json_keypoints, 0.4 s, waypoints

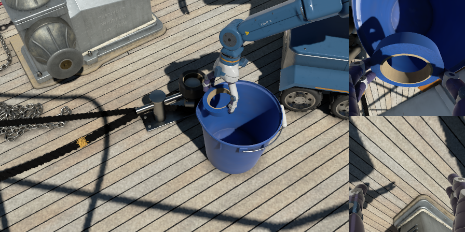R 659 -225 265, 0 0 -100, 0 100 0, 126, tips 0 -75 146, 12 74 147, -12 74 147. L 504 484 322, 8 20 -98, -72 69 9, 102, tips 0 59 146, 12 -60 147, -12 -60 147. Camera 456 1218 1243, 16 -56 -81, -97 -23 -3
{"right": {"points": [659.7, -224.9, 385.3, 659.4, -297.9, 265.3, 659.3, -151.8, 265.4], "thumb": [0.0, -74.9, 145.6], "index": [11.5, 73.6, 146.7], "middle": [-11.5, 73.6, 146.7]}, "left": {"points": [494.4, 459.2, 439.4, 459.7, 525.7, 327.5, 547.6, 441.7, 317.0], "thumb": [0.0, 59.1, 146.4], "index": [11.5, -60.1, 147.1], "middle": [-11.5, -60.0, 147.3]}}

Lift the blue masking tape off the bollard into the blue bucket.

{"right": {"points": [659.5, -225.0, 385.1, 659.4, -297.9, 265.0, 659.3, -151.8, 265.1]}, "left": {"points": [456.4, 471.8, 392.5, 416.0, 530.2, 282.0, 498.6, 463.5, 268.4], "thumb": [0.0, 33.8, 146.4], "index": [11.5, -40.1, 148.7], "middle": [-11.5, -41.1, 148.5]}}
